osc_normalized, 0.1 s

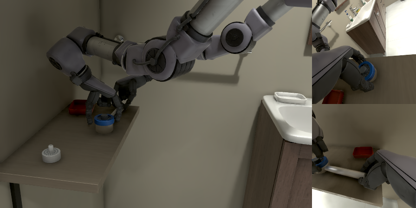R 596 10 19, -26 56 -79, 90 43 1, 15, tips 15 32 123, 22 61 124, 5 62 125, -12 43 55, -28 40 51. L 520 166 41, 0 0 -100, 41 91 1, 68, tips 15 -5 124, 24 -88 126, 5 -89 126, -11 -40 65, -27 -38 59. Base. Camera -114 748 415, 56 -75 -35, -79 -61 4

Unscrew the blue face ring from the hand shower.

[0.000, 0.000, 0.000, 0.000, 0.000, 0.000, 1.00, 0.000, 0.000, 0.000, 0.000, 0.000, 0.000, 0.000, 0.000, 0.000, 0.000, 0.000, 0.000, 0.000, 0.000, 0.000, 0.000, 0.000, 0.000, -0.005, 0.006, -0.223, -0.23, 0.000, -0.007, 0.000, -0.003, 0.023, 0.000, 0.000, 0.009, 0.000, 0.000, 0.000, 0.000, 0.000, 0.000, 0.000, 0.000, 0.000, 0.000]
